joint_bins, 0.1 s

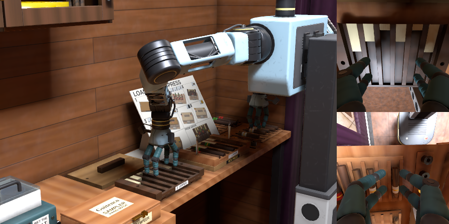R joints 35 91 -74 125 70 -56 -50, 294 -347 62, -2 7 -100, 2 100 7, 25, tips 19 -21 131, 19 20 131, -19 20 131, -19 -20 131. L joints 87 72 -125 124 -114 60 -31, 334 283 61, 0 0 -100, -1 -100 0, 86, tips 19 51 131, 19 -51 131, -19 -51 131, -19 52 131. Torso joints 864. Base. Camera -542 1417 617, 58 -78 -25, -80 -60 -1

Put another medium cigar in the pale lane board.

127 132 128 117 136 133 111 57 128 128 128 128 128 128 128 128 128 128 128 128 128 128 128 128 128 128 128 197 128 128 128 128 128 128 128 128 128 128 128 128 128 128 128 128
